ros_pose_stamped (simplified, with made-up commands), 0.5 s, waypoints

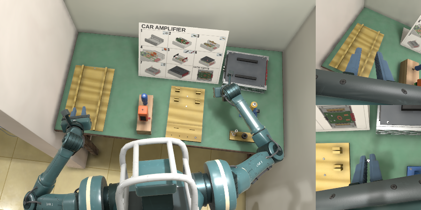R 530 -376 98, 40 -2 -92, -5 -100 0, 7. L 453 287 282, 81 -1 -58, -1 -100 0, 30. Base. Camera -43 -7 1539, 35 -3 -93, -13 -99 -2
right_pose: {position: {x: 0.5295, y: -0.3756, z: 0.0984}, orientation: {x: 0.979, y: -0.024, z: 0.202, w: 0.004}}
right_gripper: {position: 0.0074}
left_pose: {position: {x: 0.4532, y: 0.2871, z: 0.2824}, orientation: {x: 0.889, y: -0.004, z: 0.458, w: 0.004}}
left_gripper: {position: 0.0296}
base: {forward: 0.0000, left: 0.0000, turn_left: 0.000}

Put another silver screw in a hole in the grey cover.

right_pose: {position: {x: 0.5856, y: -0.4359, z: 0.0829}, orientation: {x: 0.972, y: -0.115, z: 0.203, w: 0.029}}
right_gripper: {position: 0.0000}
left_pose: {position: {x: 0.4533, y: 0.2871, z: 0.2824}, orientation: {x: 0.889, y: -0.004, z: 0.458, w: 0.004}}
base: {forward: 0.0001, left: -0.0001, turn_left: 0.000}
